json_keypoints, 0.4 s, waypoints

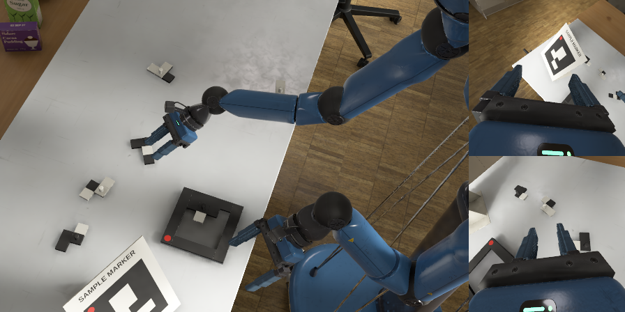R 702 -287 127, 75 27 -60, 34 -94 0, 40. L 513 163 388, 74 20 -64, 26 -97 0, 94. Base. Camera 673 672 1662, -11 -51 -85, -99 8 8
{"right": {"points": [611.6, -320.3, 199.7, 691.4, -259.3, 127.5, 711.8, -315.6, 127.4]}, "left": {"points": [424.6, 139.2, 465.3, 528.0, 108.2, 387.8, 498.4, 218.3, 388.3]}, "base": [0.0, 0.0, 0.000]}

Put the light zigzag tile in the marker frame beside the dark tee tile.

{"right": {"points": [611.2, -320.2, 199.4, 691.1, -259.3, 127.2, 711.5, -315.5, 127.1]}, "left": {"points": [424.9, 139.5, 465.1, 528.3, 108.5, 387.7, 498.7, 218.6, 388.1]}, "base": [6.5, -23.3, 0.039]}
